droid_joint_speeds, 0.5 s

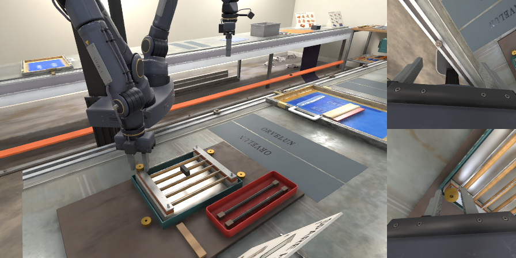R joints 94 20 32 126 -47 25 -111, 174 -476 74, 0 0 -100, 100 -7 0, 35. L joints -33 27 -6 88 -16 75 33, 442 57 330, 0 0 -100, 0 -100 0, 110. Torso joints 591. Base. Camera 440 -1064 544, -13 87 -48, 99 13 -3

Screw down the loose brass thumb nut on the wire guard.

[-0.10, -0.02, -0.11, 0.00, 0.06, -0.02, 0.30, 1.00, 0.00, 0.00, 0.00, 0.00, 0.00, 0.00, 0.00, 0.00, 0.000, 0.000, 0.000, 0.000]
